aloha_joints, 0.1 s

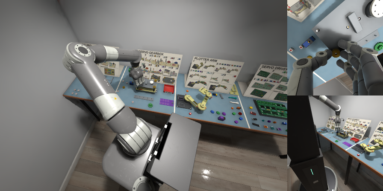R joints 17 59 -62 105 42 69 81, 311 -467 116, -3 2 -100, -91 41 3, 20, tips 0 -20 175, 30 16 177, 0 23 178, -30 15 177. Torso joints 866. Base. Head -64 56. Camera -29 92 873, 25 -50 -83, -90 -44 0
[0.290, 1.032, -1.076, 1.832, 0.726, 1.205, 1.409, 0.13, 0.000, -0.020, 0.175, 0.030, 0.016, 0.177, 0.000, 0.023, 0.178, -0.030, 0.015, 0.177, 0.866, 0.000, 0.000, 0.000, -1.117, 0.976]

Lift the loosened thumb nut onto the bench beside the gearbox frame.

[0.337, 0.942, -0.973, 1.849, 0.656, 1.081, 1.014, 0.03, 0.000, -0.013, 0.173, 0.030, 0.015, 0.177, 0.000, 0.016, 0.176, -0.030, 0.015, 0.177, 0.866, 0.000, 0.000, 0.000, -1.117, 0.976]
